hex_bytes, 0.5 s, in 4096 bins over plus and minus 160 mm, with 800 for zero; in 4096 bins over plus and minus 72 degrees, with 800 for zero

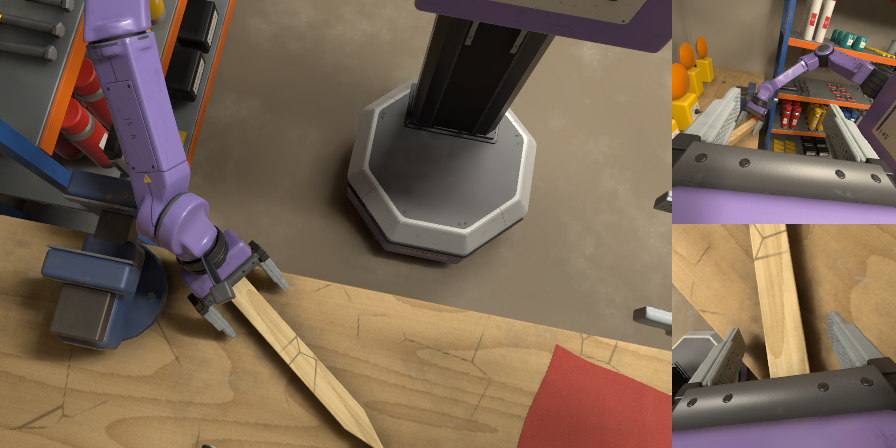R -124 952 104, 40 80 -44, -74 0 -68, 94. L 285 541 99, -96 7 29, 29 -1 96, 94. Camera 1837, 0 97 23, 100 0 0

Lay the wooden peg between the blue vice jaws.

7FA80180C8008008006CF8008007FF800800800000
